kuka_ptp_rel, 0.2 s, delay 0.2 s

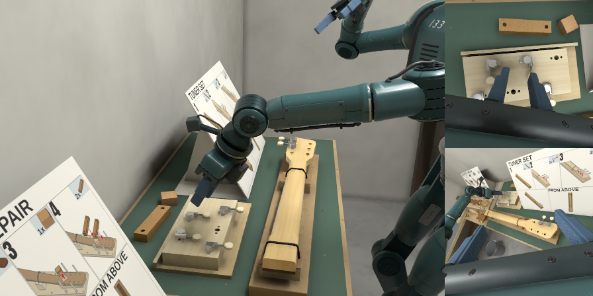R joints 68 40 -26 140 -103 88 65, 366 -75 394, 56 66 -50, 51 -75 -43, 110. L joints 84 61 -94 60 -76 53 -23, 612 478 110, 47 -16 -87, -31 -95 1, 31. Torso joints 442. Base. Camera 418 1306 533, 17 -92 -35, -98 -18 -1

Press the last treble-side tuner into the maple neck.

R: PTP_REL {A1 -0.06, A2 0.02, A3 0.01, A4 -0.03, A5 -0.01, A6 -0.03, A7 -0.06}
L: PTP_REL {A1 -1.24, A2 -2.83, A3 -0.04, A4 -5.33, A5 0.05, A6 -0.98, A7 1.45}
